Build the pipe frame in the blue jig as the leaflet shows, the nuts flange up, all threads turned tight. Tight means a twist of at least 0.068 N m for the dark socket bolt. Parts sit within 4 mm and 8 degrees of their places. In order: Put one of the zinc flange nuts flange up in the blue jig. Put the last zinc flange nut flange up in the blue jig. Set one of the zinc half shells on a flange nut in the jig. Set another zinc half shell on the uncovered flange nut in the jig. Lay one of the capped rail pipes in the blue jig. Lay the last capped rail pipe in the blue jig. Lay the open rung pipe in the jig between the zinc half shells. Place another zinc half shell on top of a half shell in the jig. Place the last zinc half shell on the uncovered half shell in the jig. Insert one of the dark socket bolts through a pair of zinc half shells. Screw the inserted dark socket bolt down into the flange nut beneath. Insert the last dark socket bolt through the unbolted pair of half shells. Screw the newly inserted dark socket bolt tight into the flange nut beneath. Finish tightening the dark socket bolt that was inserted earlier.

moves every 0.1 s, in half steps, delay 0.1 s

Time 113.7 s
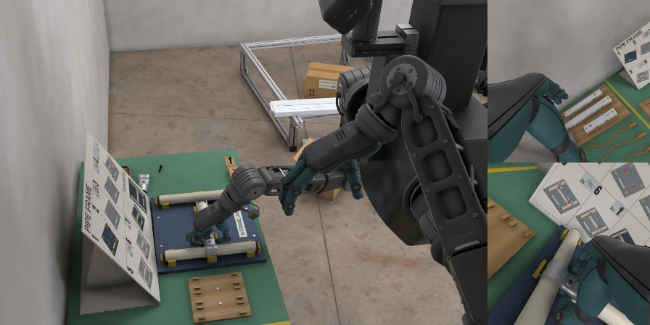C535 R482766531499600505402500481025t516519606i516574607m506543574r490540566e582738581 L533639425500600500599500516096t515512623i521394624m504394625r487393622e583640357

R491448518
R484442535
R475456563502504500500
R466476585506506501500
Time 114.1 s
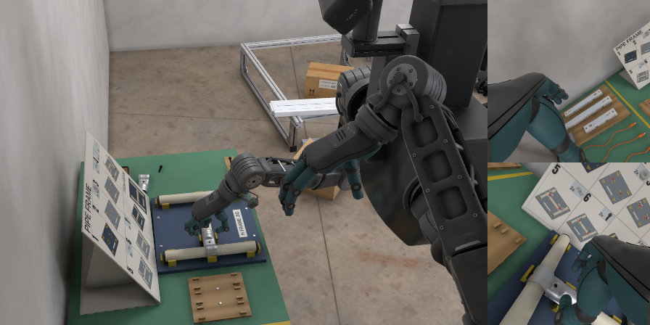C535 R479756538499600505402500481025t516519606i516575607m506543574r490540566e578737584 L533639425500600500599500516096t515512623i521394624m504394625r487393622e583640357

R463492598506506501500
R461498600506504501500
R459502601506504501500
R457502599506504501500
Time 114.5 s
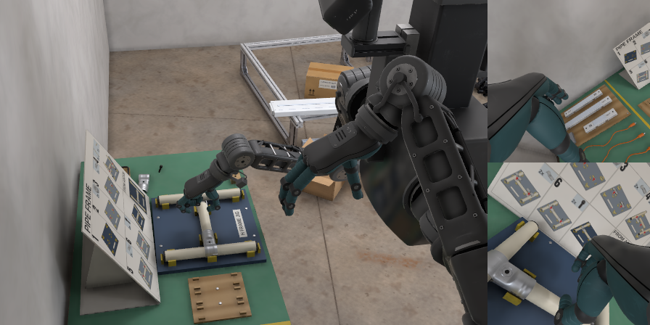C535 R472754556499600509401500484025t516519606i516575607m506543574r490540566e575734592 L533639425500600500599500516096t515512623i521394624m504394625r487393622e583640357

R452500598506506501500
R446500595506506501500
R437500589506506501500
R430500584506506501500
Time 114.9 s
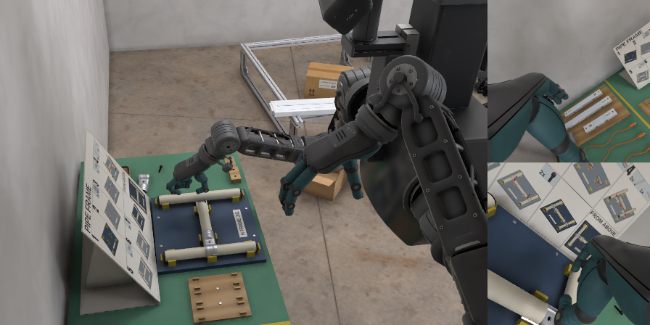C535 R462755575499599513401500488025t516519606i516575607m506543574r490540566e569730598 L533639425500600500599500516096t515512623i521394624m504394625r487393622e583640357

R420500573508506501500
R412500563508506501500
R405500549508508501500
R401500540509508503500
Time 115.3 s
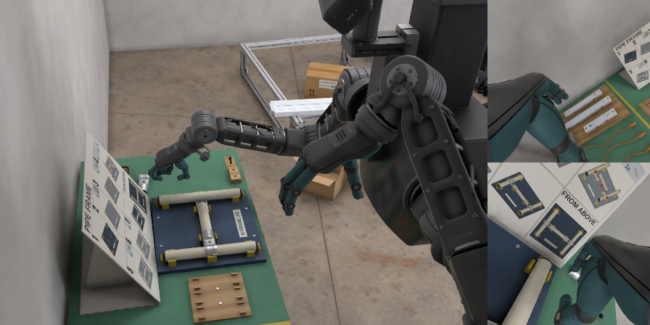C535 R446755590500598517400501492025t516519606i516575607m506543574r490540566e554727599 L533639425500600500599500516096t515512623i521394624m504394625r487393622e583640357

R412512530509506503500
R427526523507506503500
R452544515504504501500m500500501
R473556507
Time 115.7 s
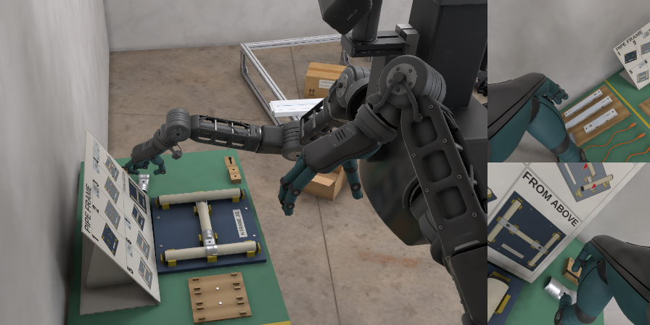C535 R429758596500598522400500497025t516519606i516575607m506543574r490540566e541724595 L533639425500600500599500516096t515512623i521394624m504394625r487393622e583640357

R490554502
R498540500
R500522500
hold
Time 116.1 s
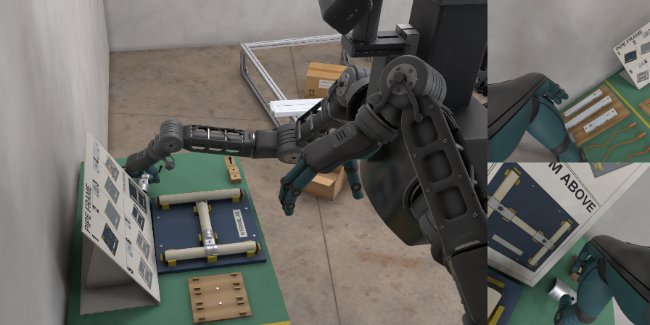C535 R427768597500597523400500497025t516519606i516575607m506543574r490540566e541724593 L533639425500600500599500516096t515512623i521394624m504394625r487393622e583640357

hold
hold
R502502498
R502506498
R502510498500498500500
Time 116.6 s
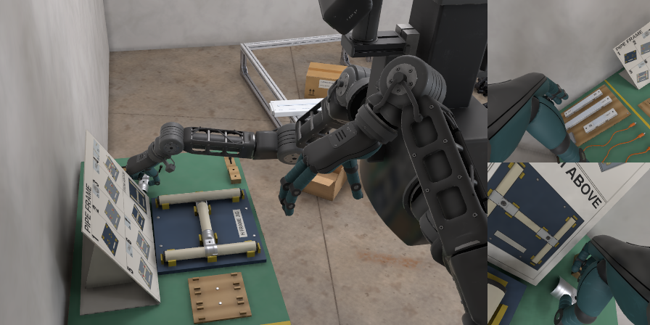C535 R427768597499597523400500497025t516519606i516575607m506543574r490540566e541725593 L533639425500600500599500516096t515512623i521394624m504394625r487393622e583640357

R500512498
R500510500
R500510500
R502512500
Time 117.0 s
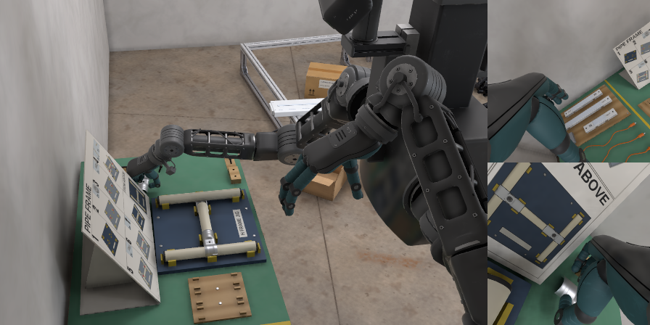C535 R427770596499597523400500496025t516519606i516575607m506543574r490540566e541725593 L533639425500600500599500516096t515512623i521394624m504394625r487393622e583640357

R502512500
R500510500
R498508500
R498506500
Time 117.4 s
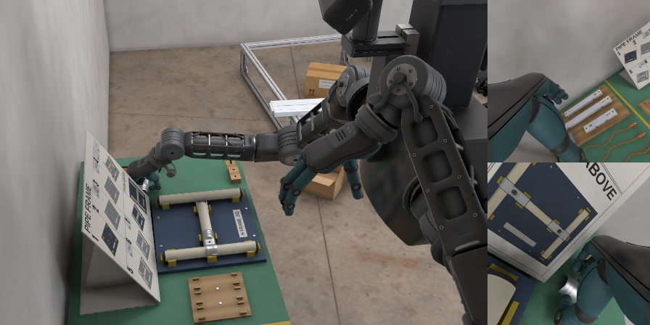C535 R427773596499597523400500496025t516519606i516575607m506543574r490540566e541725592 L533639425500600500599500516096t515512623i521394624m504394625r487393622e583640357

R500506500
R500506500
R502508500
R502508500
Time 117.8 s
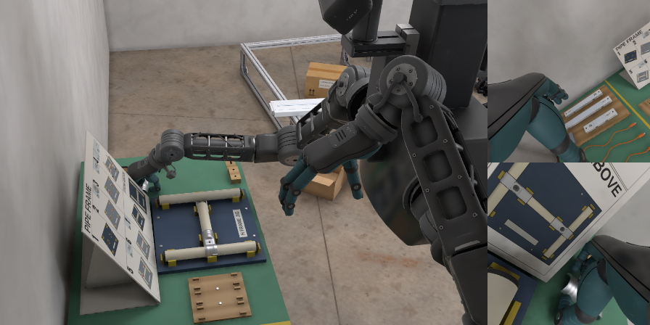C535 R427773596499597523400500496025t516519606i516575607m506543574r490540566e541725592 L533639425500600500599500516096t515512623i521394624m504394625r487393622e583640357

R502500500
hold
Ri500500501
R500500500i500500501
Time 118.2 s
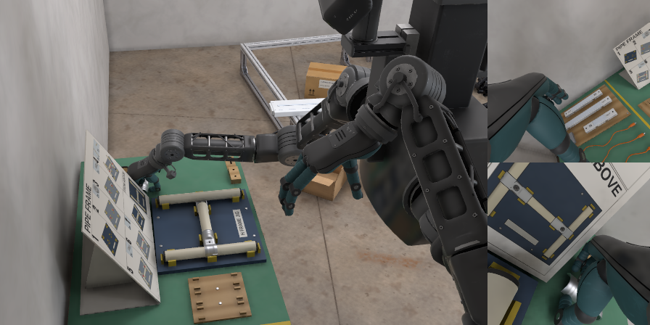C535 R427773596499597523400500496025t516519606i516575608m506543574r490540566e542725592 L533639425500600500599500516096t515512623i521394624m504394625r487393622e583640357

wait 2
Rt500505500i500495500
R500500500
Ri501495500
Ri500495500
Ri500495500
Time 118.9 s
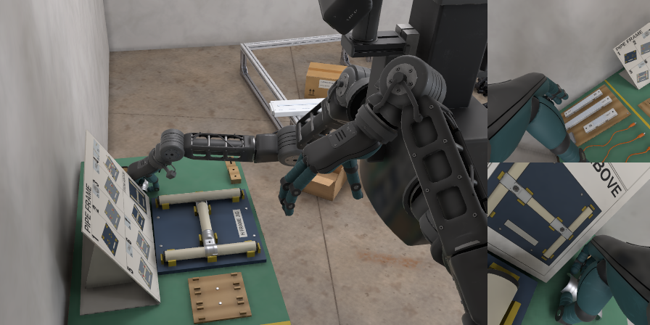C535 R427773596499597523400500496018t516524606i517570608m506543574r490540566e541725592 L533639425500600500599500516096t515512623i521394624m504394625r487393622e583640357

Rt501502500i501495500
Rt501503500i501495500
Rt500501499i500499499
R502500500t500503498i500497498m500500497r500501498
Rr500500497
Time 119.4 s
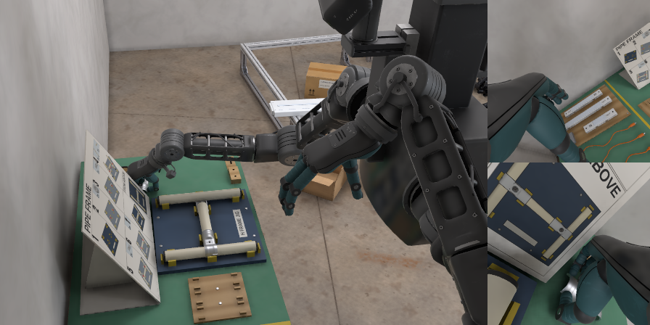C535 R427773596499597523400500496016t517524607i517566608m506543574r490540566e541725592 L533639425500600500599500516096t515512623i521394624m504394625r487393622e583640357

Rt500503499i501495499m500500497r500500497
R502500502m500500497r500500497
R511500502
R517502503m500500497r500500497
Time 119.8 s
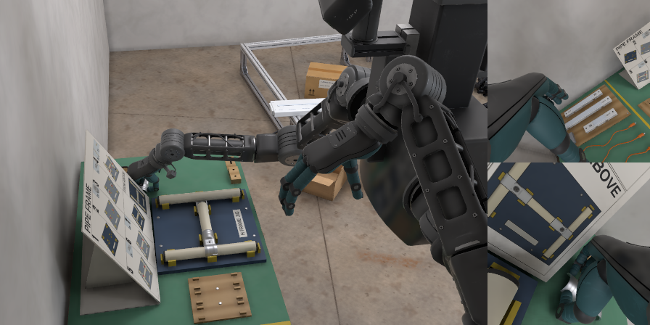C535 R428773596499597523400500496015t517525607i517567609m506543570r490540562e542726592 L533639425500600500599500516096t515512623i521394624m504394625r487393622e583640357

R523502504
R521502504
R521502502m500501498r500501499
R514502501
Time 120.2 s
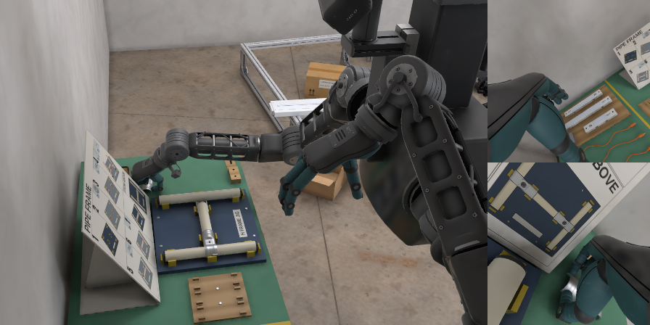C535 R432773597499597523400500496015t517525607i517567609m506543567r490541560e546726594 L533639425500600500599500516096t515512623i521394624m504394625r487393622e583640357

R508502501
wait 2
Rt500501500i500497499
Rt500500499i500499500
Rt500498500i500502500
Rt500495501i500505500
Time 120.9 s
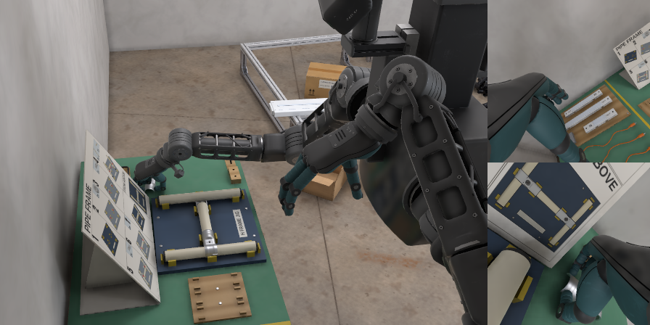C535 R433773597499597523400500496016t517525607i517567609m506544566r490541559e547727594 L533639425500600500599500516096t515512623i521394624m504394625r487393622e583640357

Rt499492501i499510500m500500502r500500502
Rt499495500i498511500m500499505r500499504
Ri498509499m500500506r500499505
Rm500500505r500499504
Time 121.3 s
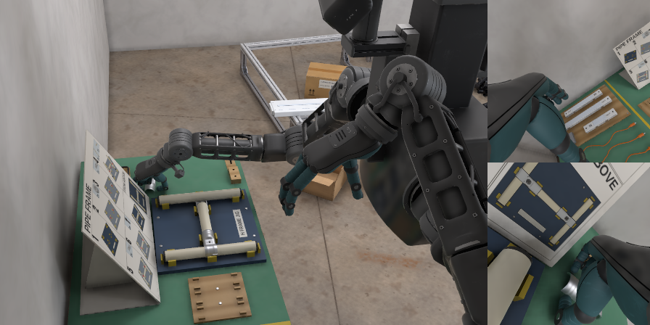C535 R433773597499597523400500496027t516518607i516577608m506543570r490541562e547727594 L533639425500600500599500516096t515512623i521394624m504394625r487393622e583640357

R500500500m500500503r500500503
Ri500498500
Ri500496501m500500501
hold
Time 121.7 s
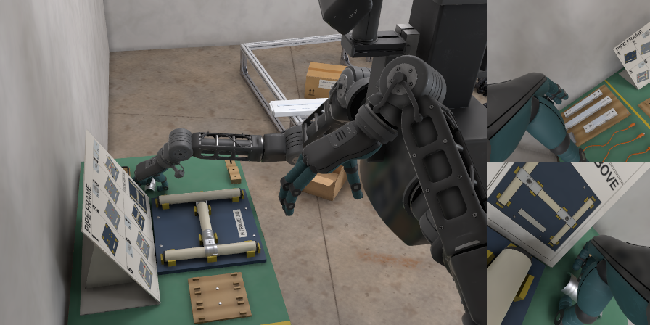C535 R433773597499597523400500496028t516518607i516578607m506543574r490540566e547727594 L533639425500600500599500516096t515512623i521394624m504394625r487393622e583640357

Ri500498500
hold
R501496504498498498500
R499490508494498499500
R497490519487500498500
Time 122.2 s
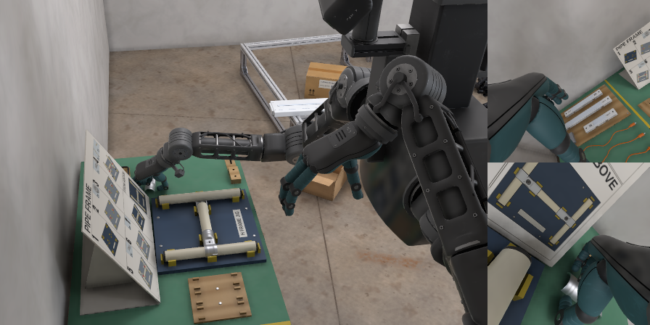C535 R433772598500598521400500495027t516518607i516576607m506544574r490540566e547726595 L533639425500600500599500516096t515512623i521394624m504394625r487393622e583640357

R497496529482500499500
R498498535475500498500
R496498537473500499500
R497498529480500500500
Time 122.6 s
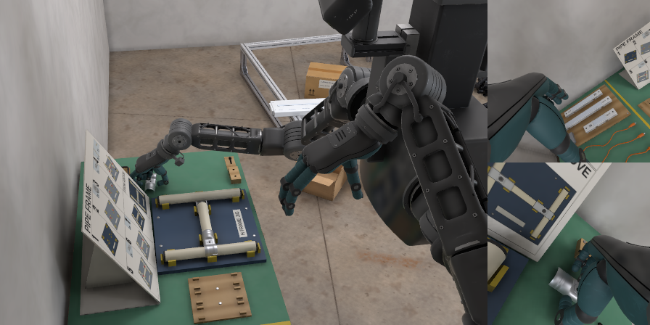C535 R432772603501600506400501495027t516518607i516576607m506544574r490540566e546724598 L533639425500600500599500516096t515512623i521394624m504394625r487393622e583640357

R498498521486500500500
hold
hold
hold
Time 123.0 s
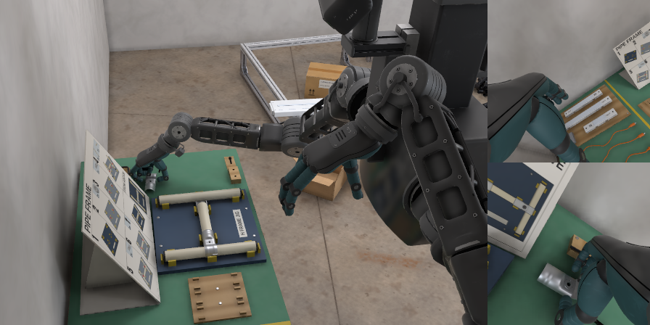C535 R432771606500600499400500495027t516518607i516576607m506544574r490540566e545723599 L533639425500600500599500516096t515512623i521394624m504394625r487393622e583640357

R500502500
R502506500
R502508500
R502508500
R500508500
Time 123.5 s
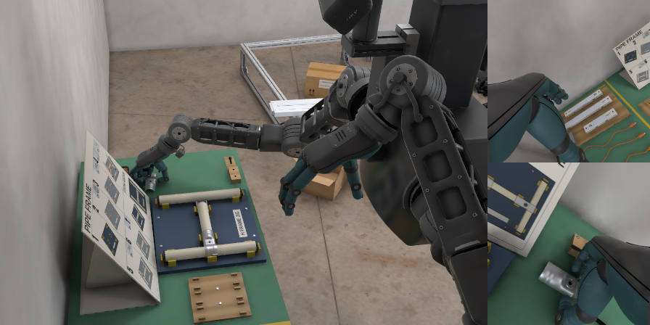C535 R432773606500600499400500495027t516518607i516576607m506544574r490540566e545723599 L533639425500600500599500516096t515512623i521394624m504394625r487393622e583640357

R500508500
R500506500
R500506500
R500500500
hold
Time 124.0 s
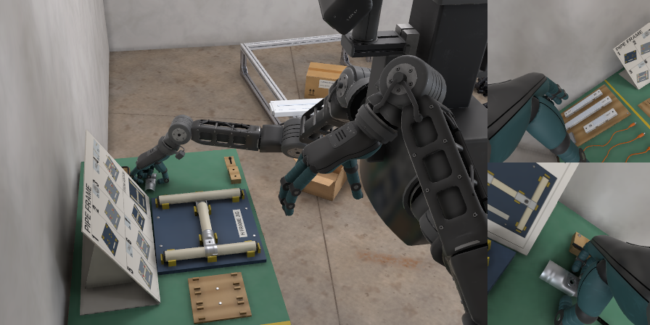C535 R432773606500600499400500495027t516518607i516576607m506544574r490540566e545723599 L533639425500600500599500516096t515512623i521394624m504394625r487393622e583640357

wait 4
Rt501505500i501495501
hold
Ri501495500
Ri500495500
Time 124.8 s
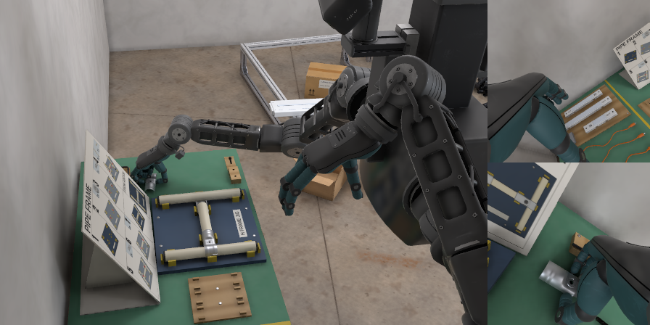C535 R432773606500600499400500495020t517522607i517571608m506544574r490540566e545723599 L533639425500600500599500516096t515512623i521394624m504394625r487393622e583640357

Ri500495500
Rt500501500i500495500
Rt500503500i500499500
Ri500501500
